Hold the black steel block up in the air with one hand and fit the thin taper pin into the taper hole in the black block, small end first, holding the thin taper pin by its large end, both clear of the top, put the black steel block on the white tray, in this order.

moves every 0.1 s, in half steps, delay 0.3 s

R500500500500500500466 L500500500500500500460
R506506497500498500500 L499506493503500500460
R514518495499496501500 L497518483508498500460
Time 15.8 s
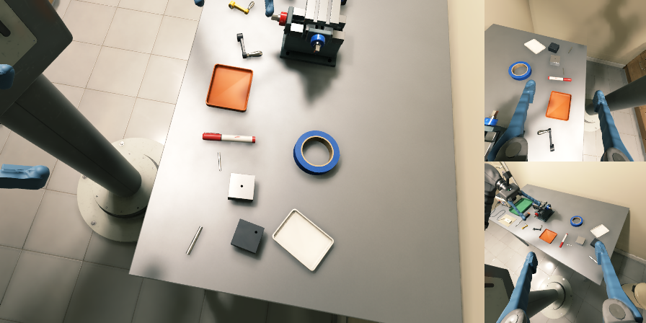C571 R444583290567565536547500412124e390596205 L501623372489566425401498512124e459630466

R533540488497490503500 L496540462517496500500
R551564481497486503500 L494562436527494499460
R557572478497482503500 L494570428530494499460
R550568480497484503500 L494564433527494499460e542416501
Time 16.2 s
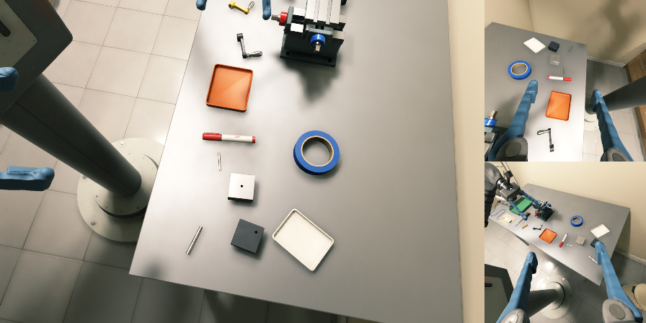C571 R446586289566566537549500413113e390599205 L501625369490569428401497512089e461628466

R541554482496488501500 L494552448523494498460e540420498
R537548486496490501500 L494546456518494499460e540436489
R537546486496490501500 L496546456518494499462e547484468
R545558484497486503500 L497558445523494500500
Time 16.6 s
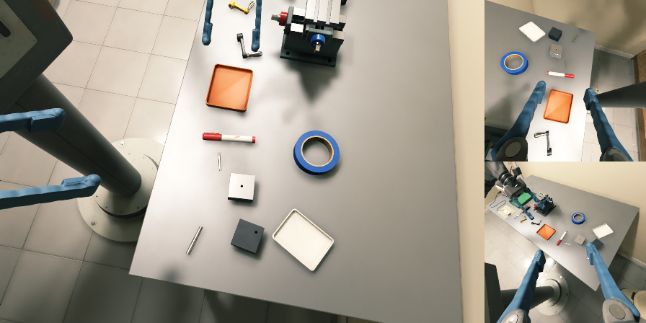C571 R454597286561568542557499418090e386610205 L500636358492579440400496508068e468615466

R555570480497484503500 L494570431530492499500
R567584474496480504500 L491580414535492499500
R574594470494478503500e500550514 L489588405541490496500
R577600470494476503500 L489592402542490498500
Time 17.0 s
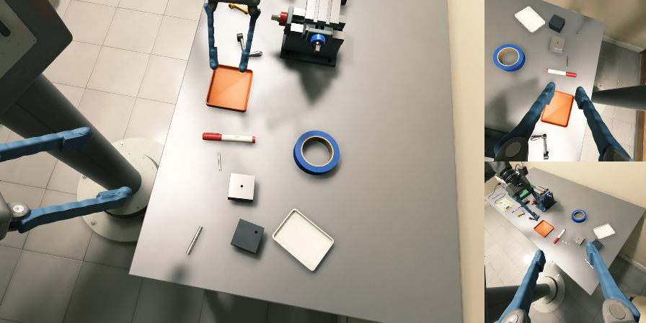C571 R463608283556570545564499423090e385616205 L498647348494588453400496503033e477617457

R580604467494476503500 L489596399544490496500
R580604467494476506500 L489594402542492498500
R581602469493476504500 L489588408541492496500e559494342
R581602469493476504500 L490578421537492498500e547476362
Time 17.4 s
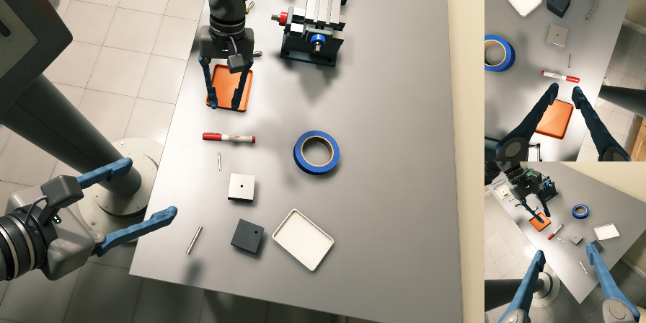C571 R474622278548572550573498432090e385623208 L497660334497596472400496498030e492626431

R581602469493476504500 L492564435530494496500e537466386
R580604467493476504500 L495548452521494499500e524472415
R581604469493476504500 L496532467513496499500e514480442
R581602469494476503500 L499518482508498500500e508488468
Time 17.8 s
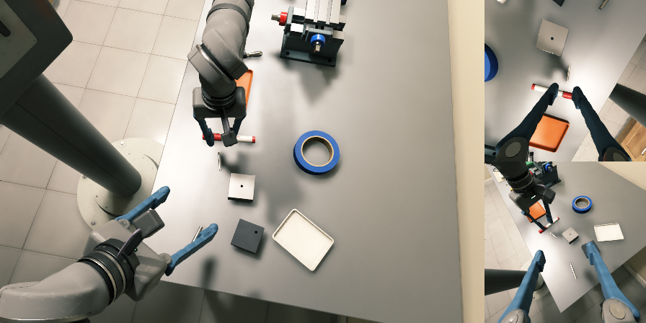C571 R487639272538575554582499443090e391626211 L495674320499600493400499493030e500624406

R580598470494478503500 Le504494485
R573590471494480503500 L500504497
R563578475494482503500
R550558480493486501500
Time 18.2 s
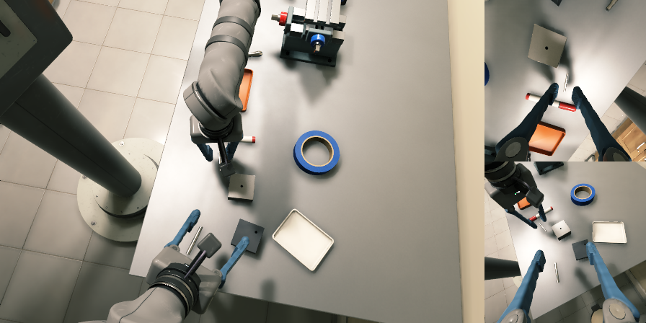C571 R500656267528577557590500456090e402626217 L494678316500600500400500491030e502621398

R534540486
R520522492496496499500
hold
R504504499
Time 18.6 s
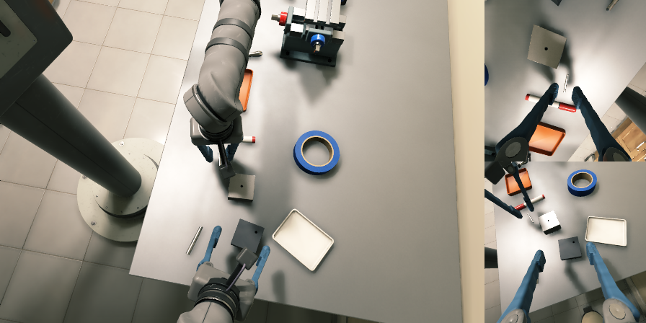C571 R508667263521579557594501465090e412624224 L494678316500600501400500491030e502621398

hold
hold
hold
L500514497500498500484
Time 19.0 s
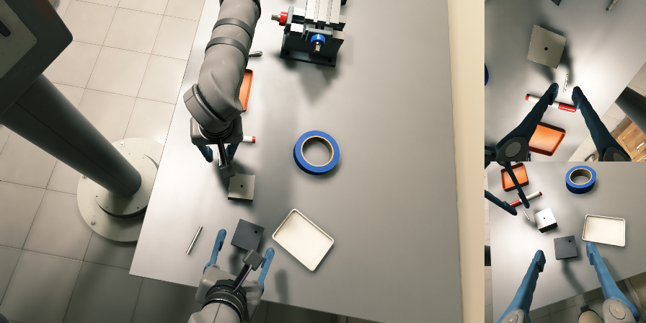C571 R510669263521580556594500465090e413624225 L494678316500600500400500491030e502621398

L500528497
L500542494
L500544494e494516500
L501538496499498499500e497508500
L499528499499498499494e500500503
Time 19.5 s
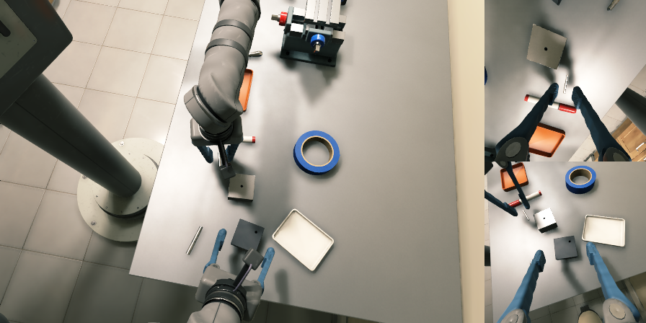C571 R510669263521580556594499465090e413624225 L494681315500600501400500491026e502623398

L496518499499500499500
L490508498500502500500
L479508498500504500500
L465508495501506501500
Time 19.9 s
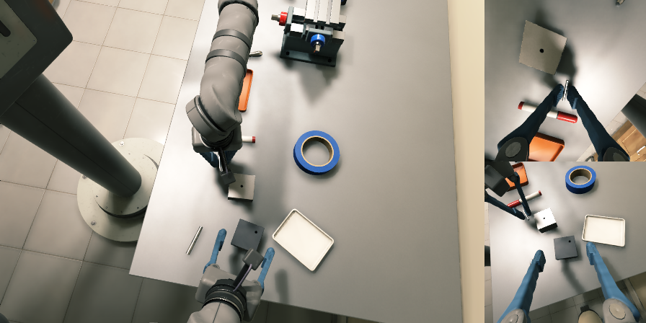C571 R510669263521580556594499465090e413624225 L494687315500600500401500490006e501624398

L446508494
L434508492500502503500
L422508489500492503500
L420508489499480501500e498510475
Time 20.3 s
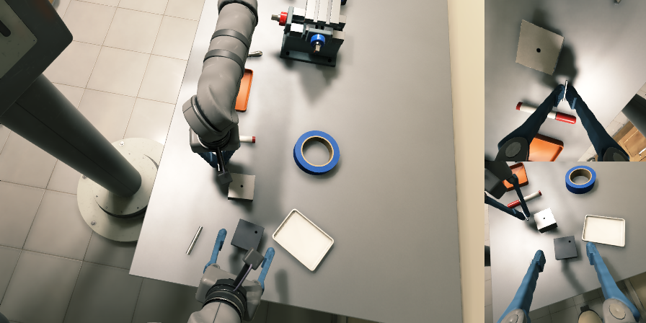C571 R510669263521580556594500465090e413624225 L492687315501600500400501492004e501624397

L414508483500472500500e499504465
L414508480500468500500e501498458
L413508476500466503500e496508450
L420508475500466503500e495510449
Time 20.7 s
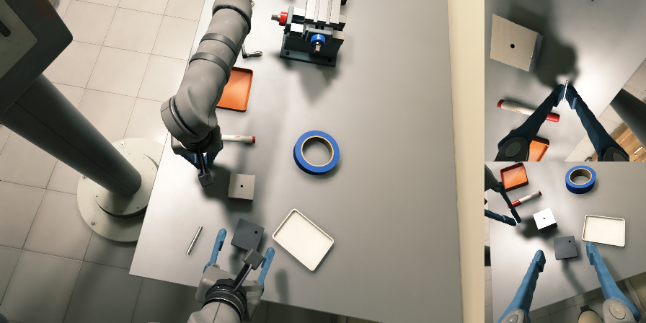C571 R510669263521580556594500465090e413624225 L479687313501600500401501484004e501625393

L434508478500464503500e494508456
L449508482499460501500e495508466
L468508487499452501500e498502477
L475508488499448501500e496506482
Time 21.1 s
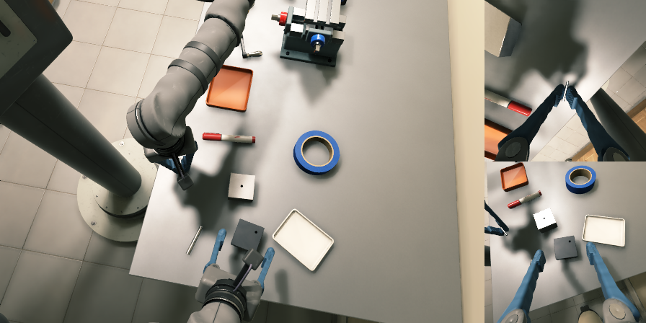C571 R510669263521580556594500465090e413624225 L466687309501600500406501465004e501625385

L480508488499444501500e496508484
L482508487499442501500e496506484
L485508487499442501500e495510486
L486508486499444501500e496506484
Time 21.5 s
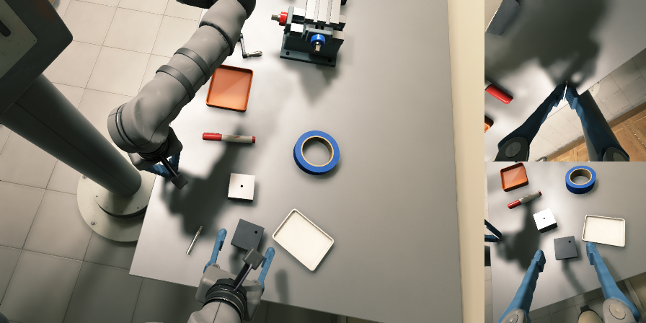C571 R510669263521580556594500465090e413624225 L462687308501600500417501444005e500625381

L489508486499450501500e497502486
L490508487500458500500
L492508486
L493508487500490500500
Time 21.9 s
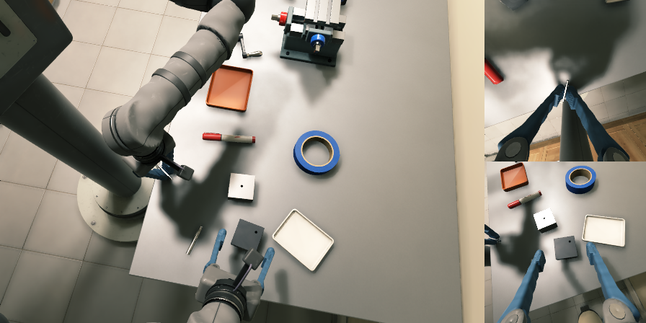C571 R510669263521580556594500465090e413624225 L460687306500600500442500418005e500625379

L494508491500500500500
L496508493
hold
hold
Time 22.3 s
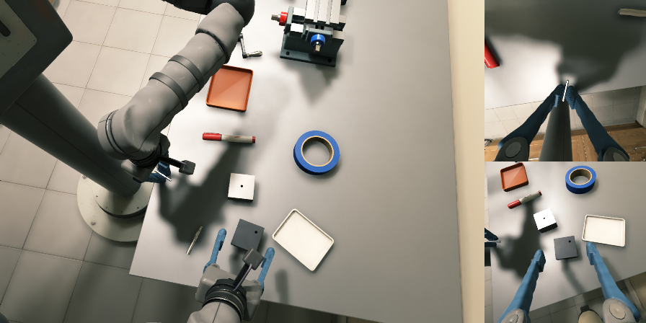C571 R510669263521580556594500465090e413624225 L459687305500600500451500413004e500624377

hold
hold
hold
hold
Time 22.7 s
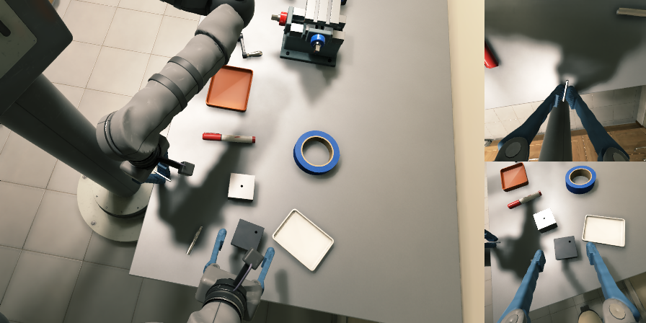C571 R510669263521580556594500465090e413624225 L459687305500600500451501413004e500624377

L494506491
L492506486
L488506479
L485504473
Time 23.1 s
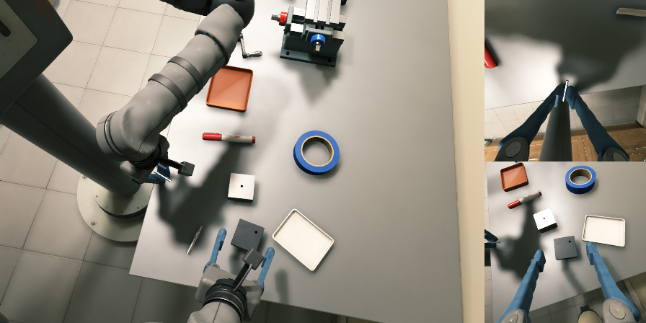C571 R510669263521580556594500465090e413624225 L459687304500600501451501413004e500624377

L485504470
L485502470
L488502476
L489502480499502499506
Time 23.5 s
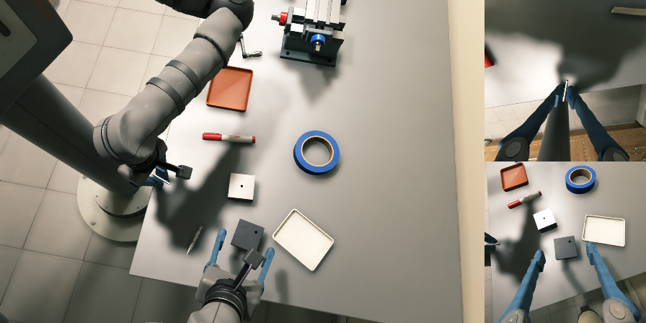C571 R510669263521580556594500465090e413624225 L457687302500600501450501413005e499624373

L489498491500502494500
L490496501502504484500e500472472
L486496508505504473500e501448449
L483500511505506462500e494428425
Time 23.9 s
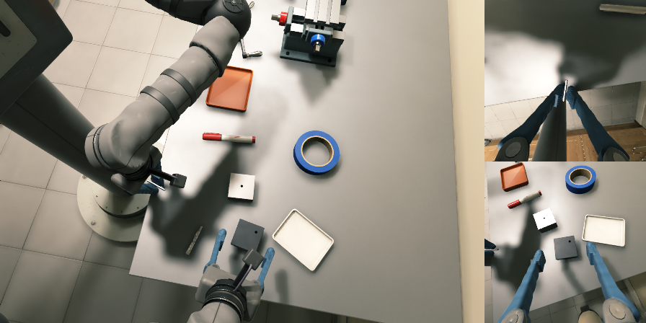C571 R510669263521580556594500465090e413624225 L455686298501600500450501413006e498624369

L484504510508506456500e483418405
L487506510508508453500e472416394
L491508508508508453500e459418389
L496508507508508453500e445422386
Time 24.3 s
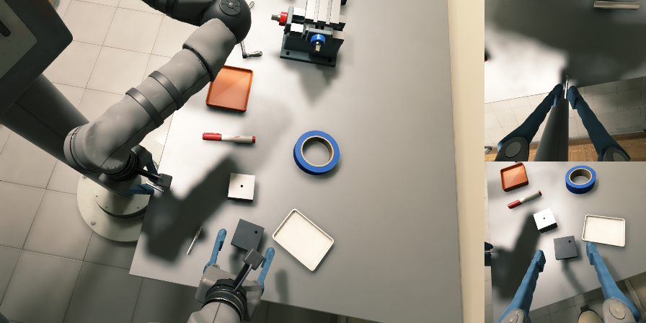C571 R510669263521580556594500465090e413624225 L453686299516599502449510415011e497615358

L500504506508506453500e435426387
L503502503508506456500e428434394
L501500501505506465500e435448416
L501500501503504475500e449462438
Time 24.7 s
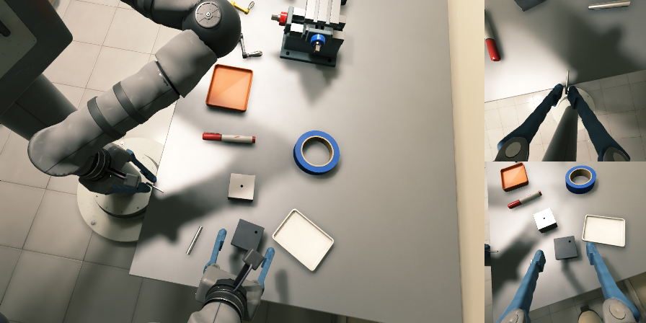C571 R510669263521580556594500465090e413624225 L451688301542591504450527418011e488602340

L501500501
hold
hold
hold
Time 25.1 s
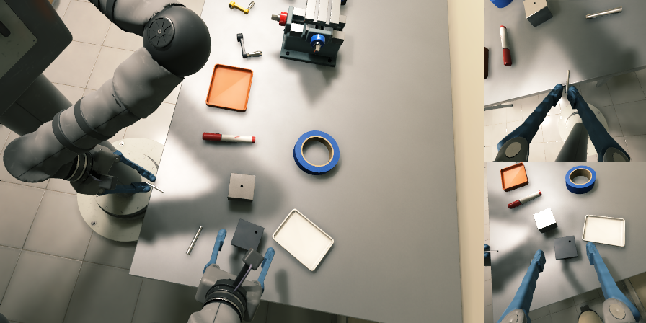C571 R510669263521580556594500465090e413624225 L451688301559581504454538420011e479595328

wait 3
L500500497
L499500496500500500489
L497500494
hold
hold
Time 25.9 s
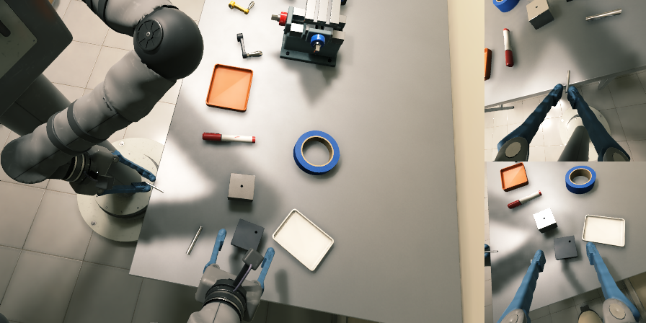C571 R510669263521580556594500465090e413624225 L452688301560580505455539420011e478594328

hold
hold
L500498500
L500492500
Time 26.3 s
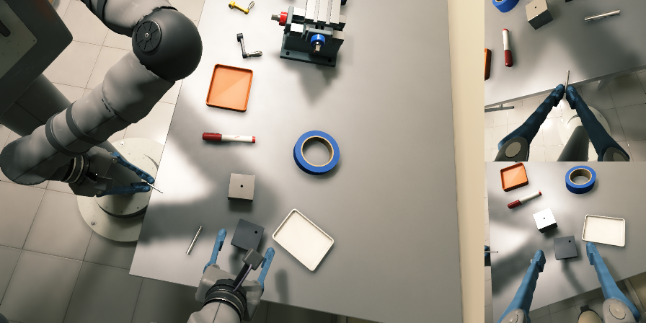C571 R510669263521580556594500465090e413624225 L451688300560580505455539420004e478594328

L506482500
R501498501 L525470498
L550462494500496500500
R500496503 L567456491501482501500
R500496503 L574454493503466503500
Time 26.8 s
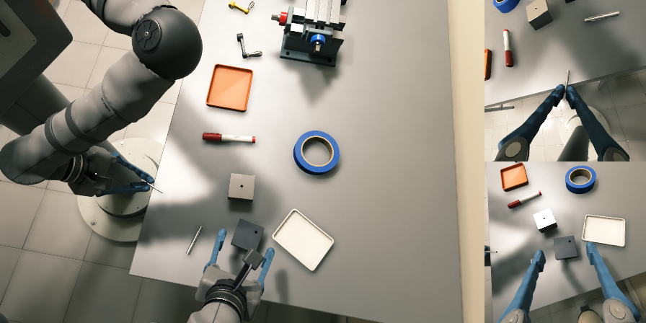C571 R510669263521580556594500465090e413624225 L452686300560580504454539420004e479592328

R500496503 L568456493504452504500
L562460495504446504500
R500498503 L554462495504444504500
L550464496503444506500
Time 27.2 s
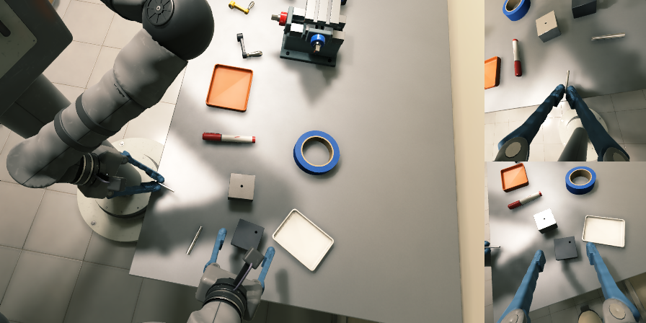C571 R510668263521580556594499465090e413624225 L462679299558581512463539415004e484587335

L545464498501448504500
L540468498501452504500
L531476498501464501500
R500500500 L521484499501476501500
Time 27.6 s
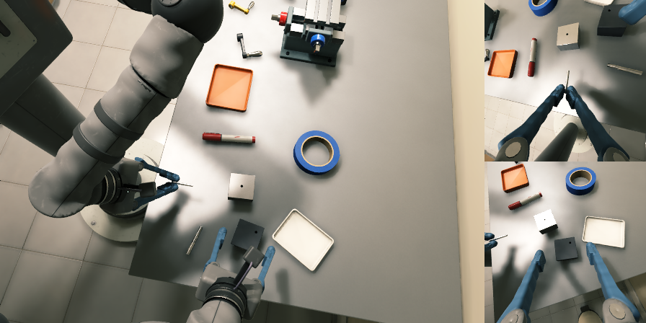C571 R510668263521580556594500465090e413624225 L471673298549582531491540409004e487586338

L513492499501488501500
hold
L501498499500498500500
L500500500
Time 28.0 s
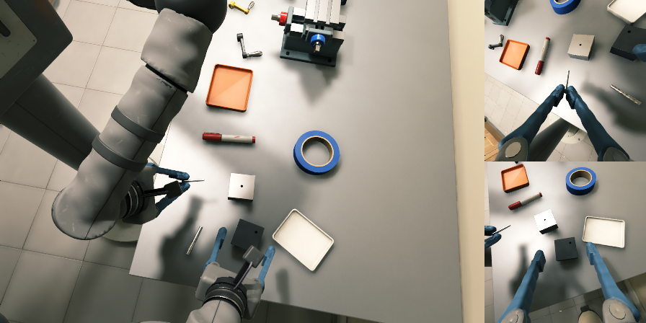C571 R510668263521580556594500465090e413624225 L476669297540582541508541409004e487585339

hold
hold
R501514504500500500486
R503532509
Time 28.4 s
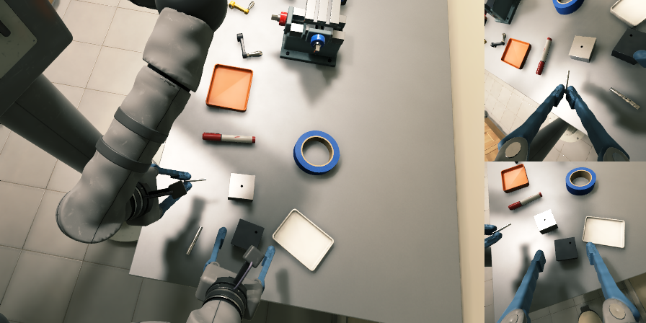C571 R510668263521580556594500465090e413624225 L476669297539582541510541409004e487585339

R504552516
R504560518
R507556521500500500500
R505548520
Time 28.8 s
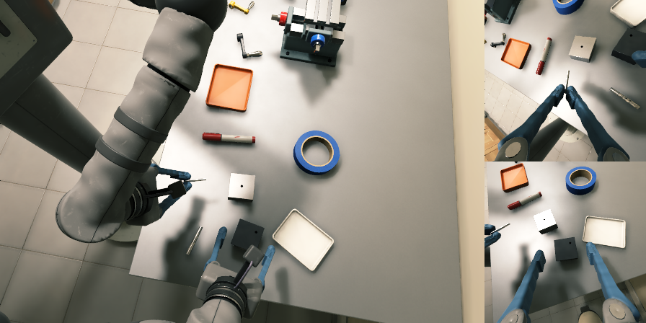C571 R510670264521580556594500465089e413626226 L476669297539582541510541409004e487585339

R507534516
R503522511500500500460
R503512506500500500460
R500504503500500500460
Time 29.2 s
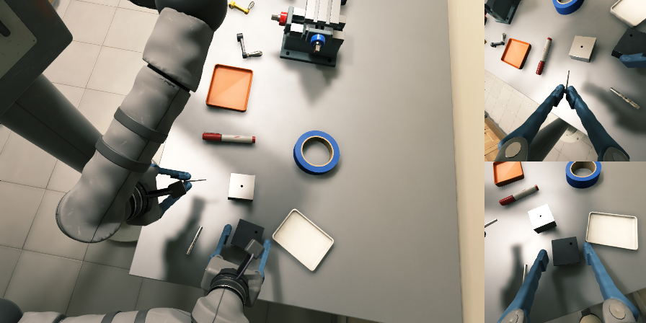C571 R511679267521580557594500465076e414629229 L476669297539582541510541409004e487585339

R500504503500500500490
R500504503500500500490 L501500501500498500500
R500500503500500500490 L507498507500492500500
R500492503 L517498514501484501500
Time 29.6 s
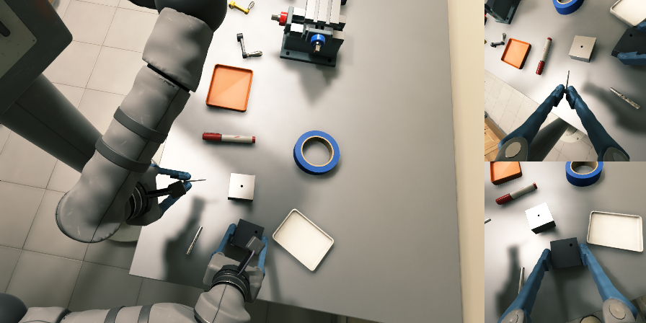C571 R511681268521580557594500465059e414630229 L476669297539582541510541409004e487585339

R500476503 L532494527501468501500
R497458506503502503500e503488497 L546492539503454503500
R487440518511504511500 L556490546503442503500
R473436532521510524500 L560488550503438503500
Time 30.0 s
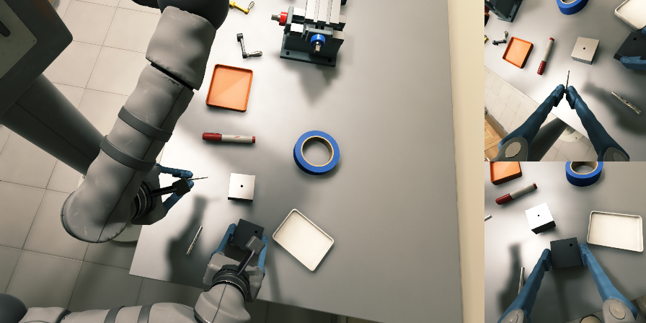C571 R511681269521580556594500465059e414630229 L479668299536582545516541410004e488585341

R460446545531514534500 L560488548503436503500
R453460554535516542500 L559488543503434503500
R448472559540518544500 L556488538503434503500
R450478563542518546500 L553488532503434503500
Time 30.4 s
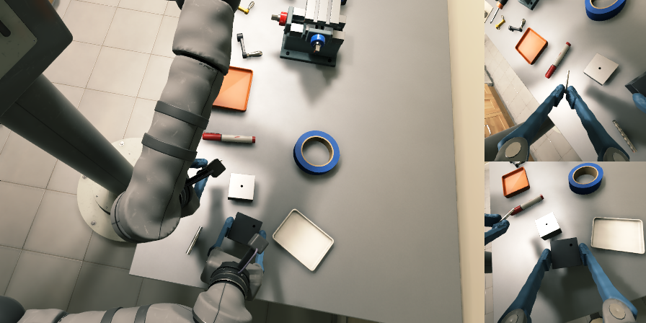C571 R508672273515576563591513462059e415628229 L488667307517582555545543422004e493586348

R451482564542518546500 L551488526503434503500e515518530
R454480564540518547500 L548488521503436503500e512520524
R461480566540516547500 L544488513503436503500
R467478566540518547500 L540488506503436503500
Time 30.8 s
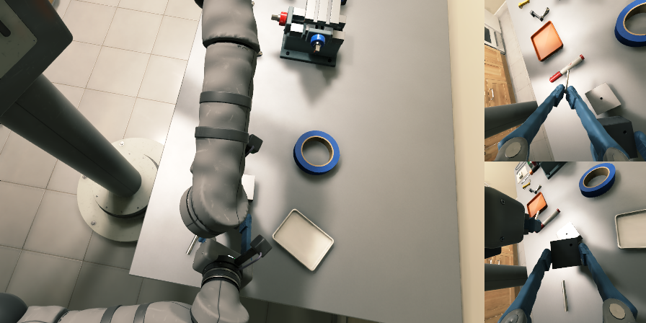C571 R500668283505562578580544459059e413633230 L497665312493581558570545444004e497588354

R475478566542518546500 L534488495503434503500
R481478569542518546500e485564539 L530488485503434503500
R489478572542518546500 L523488472503434503500
R496476573542518546500 L519488465503434503500
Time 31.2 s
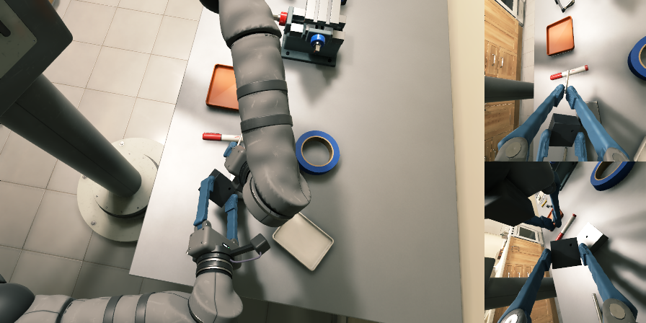C571 R494666294500543590560572465059e411641234 L505663313471580553584548474004e498591356

R505476574540518547500 L516488456503434503500
R507474571540518544500 L511488453503436503500
R509476564536514540500 L506494458503436503500
R508480554529512533500 L499498465503438503500
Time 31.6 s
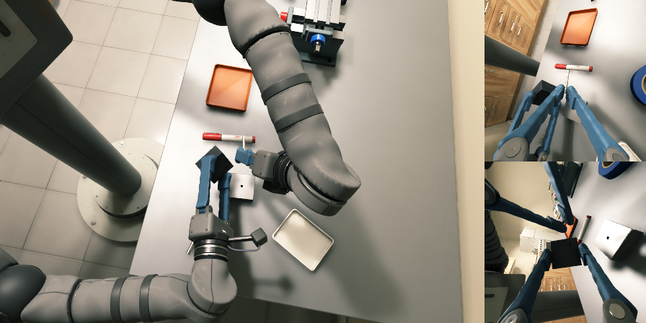C571 R494662306502521598536591480059e409651242 L508661308451578539586549508004e496595352

R507486538521510524500 L489508489501452501500
R504490527515506516500 L481514510
R501494513508504509500 L480514520
L483510517
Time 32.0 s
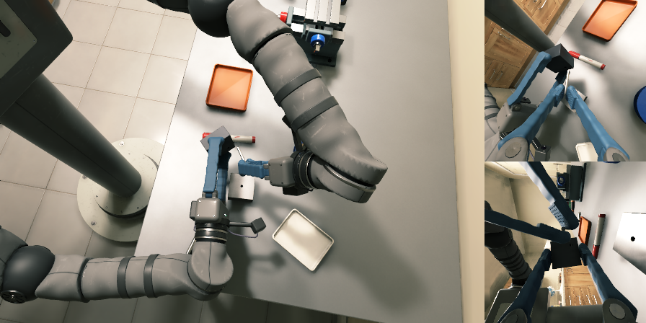C571 R495659316507504600516599495059e407658250 L508660302440577522578550538004e497599354

L490506510500498500500
R500496500503500500500
hold
hold
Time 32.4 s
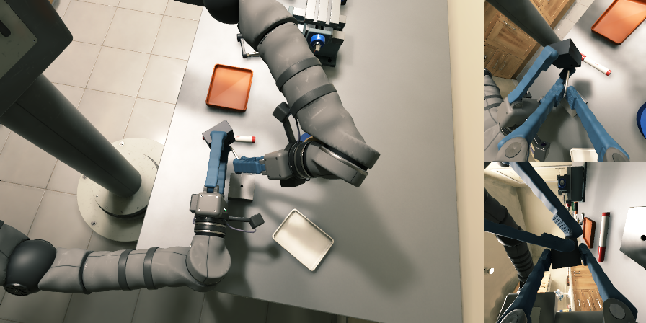C571 R496659318509501600512599498059e407660251 L505662305439577518576550542004e500602363

L499500501499500501500
hold
hold
hold
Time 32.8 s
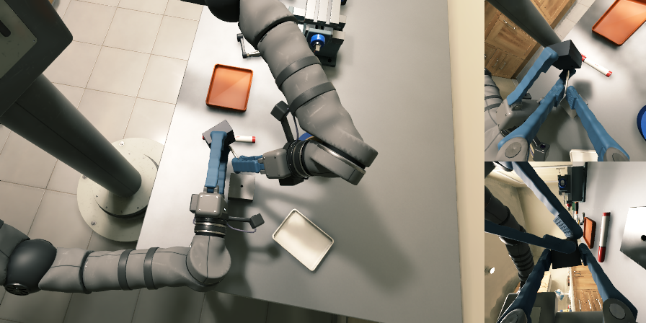C571 R496659317509500600512599499059e407660251 L505662305439577518575550542004e501602363

L500500503
L501502507500498500500
L503504511
L503504511
L500502508
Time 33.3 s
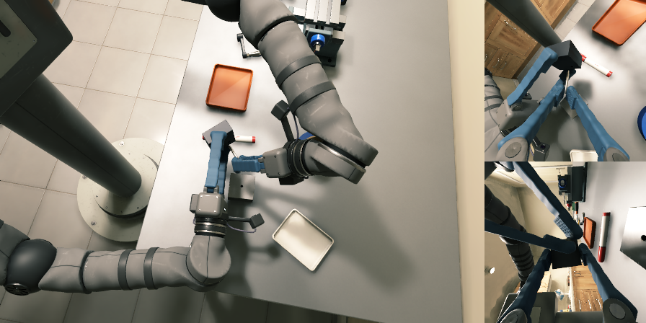C571 R496659317509500600512599499059e407660251 L505662305438577518575551542004e501603364

L498502507
L496500507
L494500508
L493500510
